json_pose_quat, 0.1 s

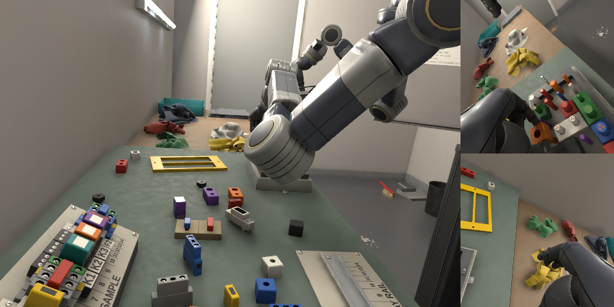R 382 -371 1074, 0 0 -100, 100 0 0, 96, tips 15 -12 123, 21 106 124, 4 106 125, -13 107 122, -28 104 102. L 381 -139 948, 0 0 -100, -45 89 0, 11, tips 15 -30 124, 15 -66 125, 6 -45 63, -10 -42 56, -22 -42 51. Base. Camera 183 762 1179, 31 -91 -28, -94 -34 8
{"right": {"position": [0.382, -0.371, 1.074], "rotation": [0.002, -0.707, -0.707, 0.000], "gripper": 0.096, "thumb": [0.015, -0.012, 0.123], "index": [0.021, 0.106, 0.124], "middle": [0.004, 0.106, 0.125], "ring": [-0.013, 0.107, 0.122], "little": [-0.028, 0.104, 0.102]}, "left": {"position": [0.381, -0.139, 0.948], "rotation": [0.001, -0.231, 0.973, 0.001], "gripper": 0.011, "thumb": [0.015, -0.030, 0.124], "index": [0.015, -0.066, 0.125], "middle": [0.006, -0.045, 0.063], "ring": [-0.010, -0.042, 0.056], "little": [-0.022, -0.042, 0.051]}, "base": [0.000, 0.000, 0.000]}

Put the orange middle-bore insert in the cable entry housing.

{"right": {"position": [0.381, -0.371, 1.074], "rotation": [0.001, -0.707, -0.707, 0.000]}, "left": {"position": [0.381, -0.139, 0.946], "gripper": 0.000, "thumb": [0.015, -0.029, 0.124], "index": [0.015, -0.067, 0.125], "middle": [0.006, -0.044, 0.062], "ring": [-0.011, -0.042, 0.057], "little": [-0.021, -0.041, 0.051]}}
